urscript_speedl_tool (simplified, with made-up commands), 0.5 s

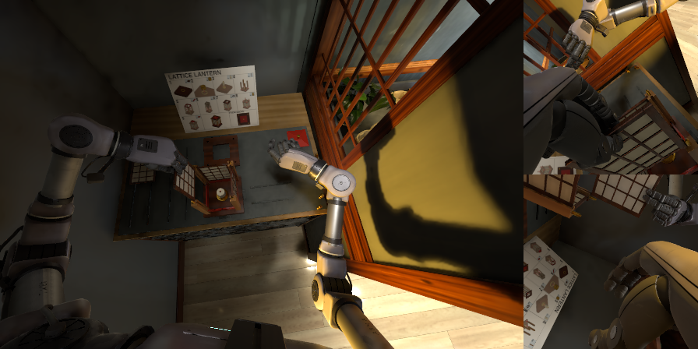R 71 526 318, -23 22 95, -97 -11 -21, 50, tips 15 14 124, 23 79 125, 5 79 125, -11 40 66, -27 38 60. L -252 495 205, 5 100 2, -99 5 -10, 0, tips 14 -38 123, 21 -53 125, 5 -53 124, -12 -43 56, -28 -40 50. Base. Camera 879, 0 93 36, 100 0 0

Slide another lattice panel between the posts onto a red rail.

right: speedl(in_tool([0.000, 0.000, 0.000, 0.00, 0.00, 0.00]), a=5)
right: rq_move(123)
right: set_thumb([0.000, 0.000, 0.000])
right: set_index([0.000, 0.000, 0.000])
right: set_middle([0.000, 0.000, 0.000])
right: set_ring([0.000, 0.000, 0.000])
right: set_little([0.000, 0.000, 0.000])
left: speedl(in_tool([0.000, 0.001, 0.016, -0.01, 0.00, 0.00]), a=5)
left: rq_move(255)
left: set_thumb([0.000, 0.000, 0.000])
left: set_index([0.000, 0.000, 0.000])
left: set_middle([0.000, 0.000, 0.000])
left: set_ring([0.000, 0.000, 0.000])
left: set_little([0.000, 0.000, 0.000])
set_base([0.000, 0.000, 0.000])
